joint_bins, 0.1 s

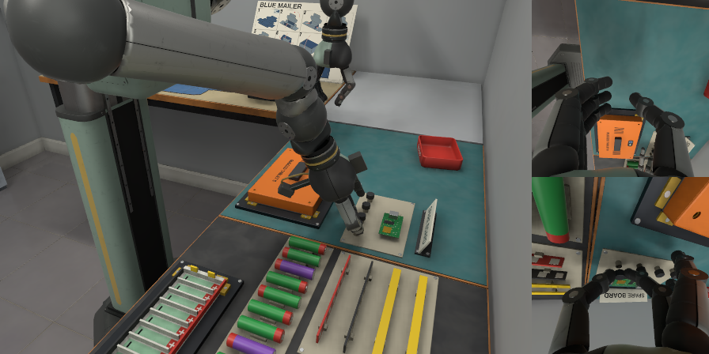R joints 99 42 -113 113 -49 -17 43, 569 -124 34, 39 24 -89, -40 91 7, 10, tips 0 -16 145, 23 78 145, 0 12 147, -23 78 145. L joints 130 49 -127 132 -70 15 -13, 405 245 123, 0 0 -100, 100 0 0, 26, tips 0 23 145, 23 -20 146, 0 -21 147, -23 -20 147. Torso joints 661. Base. Camera 669 -722 467, -36 79 -50, 91 41 -1

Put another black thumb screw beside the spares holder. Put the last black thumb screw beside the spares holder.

127 128 128 127 129 128 127 0 128 128 128 128 128 128 128 128 128 128 128 128 128 128 128 128 128 128 128 51 128 128 128 128 128 128 128 128 128 128 128 128 128 128 128 128
